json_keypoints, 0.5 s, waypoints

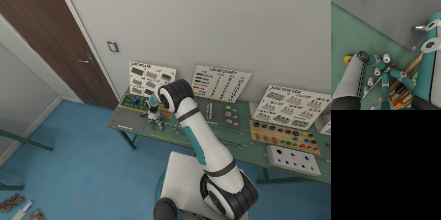R 465 419 858, 1 2 -100, 92 -40 0, 19, tips 0 -17 133, 113 -36 129, 10 14 132, -12 14 135, -110 -35 132. Base. Camera 10 207 1760, 53 14 -83, 25 -97 0
{"arm": {"points": [464.2, 416.8, 978.3, 447.2, 426.5, 858.3, 482.9, 411.1, 858.3], "thumb": [0.0, -16.8, 132.6], "index": [113.1, -36.2, 128.8], "middle": [10.1, 14.1, 132.3], "ring": [-11.6, 13.9, 134.8], "little": [-110.0, -35.3, 131.9]}, "base": [0.0, 0.0, 0.000]}

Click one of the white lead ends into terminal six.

{"arm": {"points": [458.3, 419.1, 975.3, 440.1, 429.3, 855.4, 477.5, 413.2, 855.3], "thumb": [0.0, -16.9, 132.7], "index": [113.2, -36.2, 128.7], "middle": [10.1, 14.2, 132.2], "ring": [-12.6, 15.9, 136.8], "little": [-113.4, -36.4, 128.4]}, "base": [0.0, -0.2, 0.000]}
